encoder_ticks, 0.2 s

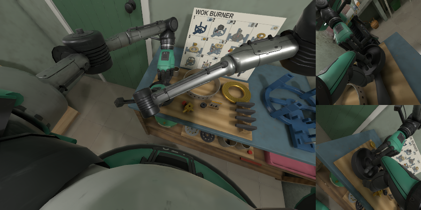R joints 102 0 -115 117 50 -89 111, 339 77 90, 8 -20 -98, 98 17 4, 20, tips 15 30 124, 24 64 125, 7 64 125, -10 40 66, -21 39 60. L joints 80 15 -84 51 107 -111 -140, 481 91 91, -5 -11 -99, 100 3 -5, 20, tips 15 -30 124, 24 -64 125, 6 -64 125, -10 -40 66, -22 -39 60. Torso joints 281. Base. Head 14 57. Camera 103 17 516, 45 13 -88, 24 -97 -2
3207,2049,737,3375,2622,1037,3312,20,15,30,124,24,64,125,7,64,125,-10,40,66,-21,39,60,2957,2218,1098,2627,3262,788,451,20,15,-30,124,24,-64,125,6,-64,125,-10,-40,66,-22,-39,60,281,0,0,2048,2210,2699

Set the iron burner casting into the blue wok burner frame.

3190,2037,719,3355,2607,1043,3314,19,15,30,124,24,65,125,7,64,126,-10,40,66,-21,39,60,2939,2208,1096,2606,3251,799,418,20,15,-30,124,24,-65,125,6,-64,126,-10,-40,66,-22,-39,60,281,0,0,2048,2209,2699
